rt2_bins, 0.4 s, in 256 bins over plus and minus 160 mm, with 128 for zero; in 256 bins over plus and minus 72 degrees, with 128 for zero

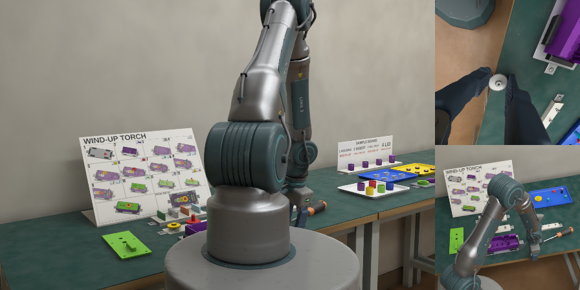R 278 -393 812, 22 -3 -97, 97 -13 22, 32. Base. Camera -517 533 1245, 75 -64 -15, -65 -76 -2

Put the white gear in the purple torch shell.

0 138 127 136 128 128 128 180 128 128 128
